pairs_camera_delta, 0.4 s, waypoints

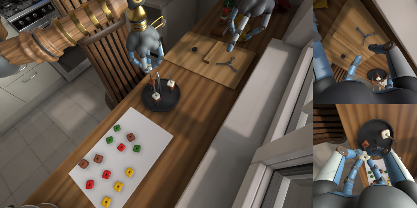R -37 -172 636, 11 50 86, -2 86 -50, 26, tips 0 -23 178, 23 -1 177, 0 22 177, -23 0 177. L 391 -323 653, 11 51 85, 79 47 -39, 36, tips 0 28 179, 146 0 157, 0 -28 179, -146 0 157. Camera 637, -11 -50 -86

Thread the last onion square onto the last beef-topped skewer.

R: position x=+3 y=+14 z=+25 grip=-15 thumb thumb_x=+0 thumb_y=+7 thumb_z=-3 index index_x=-8 index_y=+0 index_z=-4 middle middle_x=+0 middle_y=-7 middle_z=-3 ring ring_x=+8 ring_y=+0 ring_z=-4 | L: position x=+0 y=+0 z=+0 grip=-1 thumb thumb_x=+0 thumb_y=+0 thumb_z=+0 index index_x=+0 index_y=+0 index_z=+0 middle middle_x=+0 middle_y=+0 middle_z=+0 ring ring_x=+0 ring_y=+0 ring_z=+0
